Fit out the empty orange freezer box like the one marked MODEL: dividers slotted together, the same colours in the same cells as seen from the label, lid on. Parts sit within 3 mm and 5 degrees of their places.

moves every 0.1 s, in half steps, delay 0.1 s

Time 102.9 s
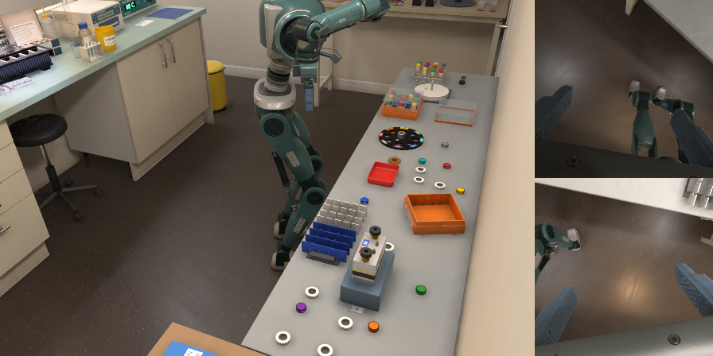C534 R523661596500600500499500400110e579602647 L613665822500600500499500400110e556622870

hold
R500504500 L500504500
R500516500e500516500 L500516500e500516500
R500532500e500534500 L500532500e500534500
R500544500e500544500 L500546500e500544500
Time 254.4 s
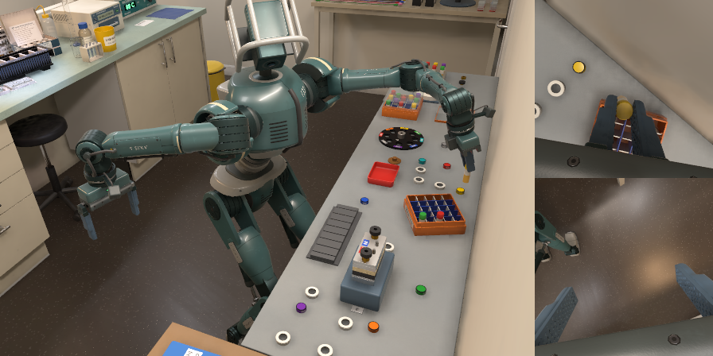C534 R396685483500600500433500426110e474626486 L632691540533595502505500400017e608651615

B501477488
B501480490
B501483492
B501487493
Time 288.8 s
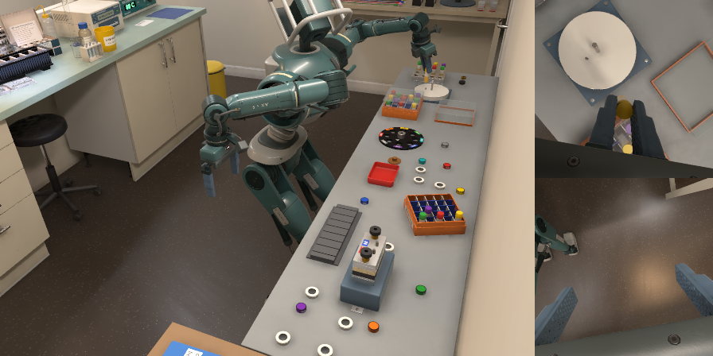C534 R461685524500600500453500412110e534627543 L656693727532594510528501404017e591663775

L483502393
L483500393500502500500
L481500394500504500500e570482440
L483500393e570478431
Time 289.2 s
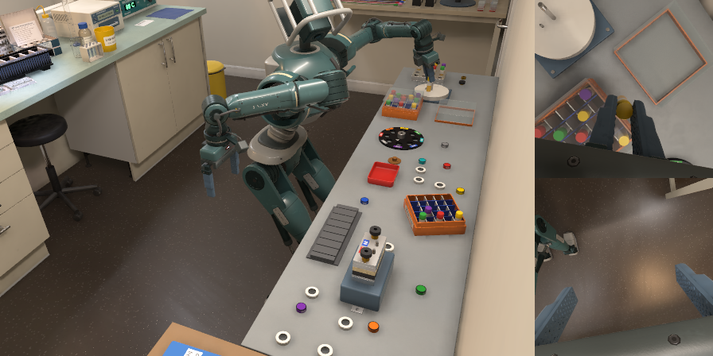C534 R461685524500600500453500412110e534627543 L652693703531594509526501403017e607661765

L483498393499502499500
L483500393500504500500
L483500393
L483500393499504501500
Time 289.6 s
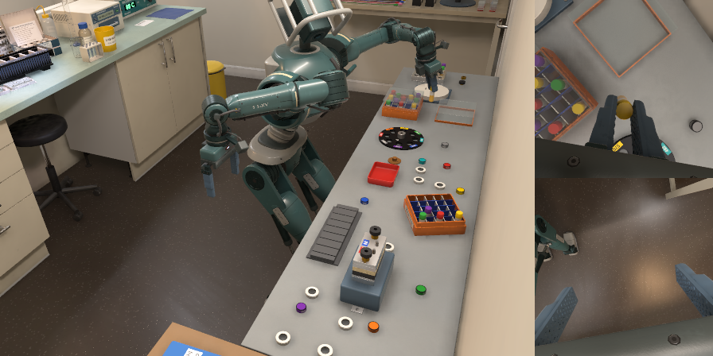C534 R461685524500600500453500412110e534627543 L648693680532594508524501403017e622657748

L483500393e541480404
L483500393499504499500e531468400
L483500393e522466400
L481500394
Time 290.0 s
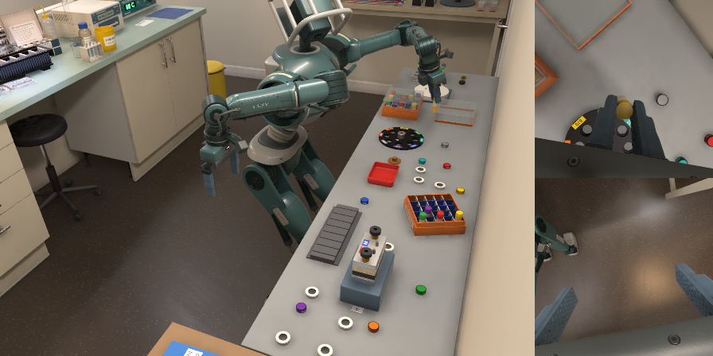C534 R461685524500600500453500412110e534627544 L644693656532595507521501402017e631652726

L483500393500504500500
L481500392
L483498393497504500500
L483498393497504500500
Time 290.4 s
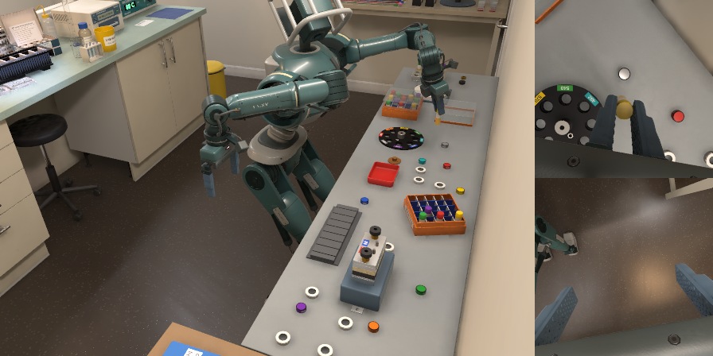C534 R461685524500600500453500412110e534627543 L640693632532595507519501402017e634649702

L483500393499504499500e479494400
L483500393e470492400
L483500393499504499500e463498402
L484500394e455500402
